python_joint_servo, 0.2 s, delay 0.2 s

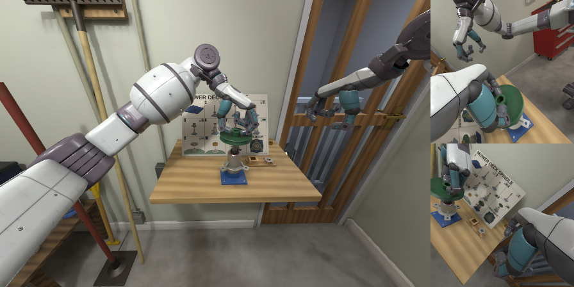R joints 106 66 -34 112 -98 94 -160, 683 -368 218, -1 0 -100, 95 31 0, 29, tips 24 23 133, 24 92 135, 9 54 93. L joints 120 16 -56 79 111 -97 -33, 707 -96 181, -18 3 -98, 28 96 -2, 12, tips 24 -35 133, 26 -78 135, 9 -56 78. Torso joints 283. Camera 268 -4 380, 88 -4 -47, -5 -100 0
right.servo_j([1.856, 1.153, -0.597, 1.952, -1.709, 1.636, -2.786])
right.gripper.move(0.029)
right.move_thumb(0.024, 0.023, 0.133)
right.move_index(0.024, 0.092, 0.135)
right.move_middle(0.009, 0.054, 0.093)
left.servo_j([2.088, 0.274, -0.976, 1.387, 1.931, -1.694, -0.577])
left.gripper.move(0.012)
left.move_thumb(0.024, -0.035, 0.133)
left.move_index(0.026, -0.078, 0.135)
left.move_middle(0.009, -0.056, 0.078)
torso.move(0.283)

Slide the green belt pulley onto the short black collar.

right.servo_j([1.857, 1.152, -0.598, 1.953, -1.710, 1.637, -2.785])
right.gripper.move(0.030)
right.move_index(0.024, 0.093, 0.135)
left.servo_j([2.052, 0.284, -0.983, 1.410, 1.907, -1.676, -0.591])
left.gripper.move(0.000)
left.move_thumb(0.025, -0.046, 0.128)
left.move_index(0.029, -0.065, 0.129)
left.move_middle(0.009, -0.055, 0.079)
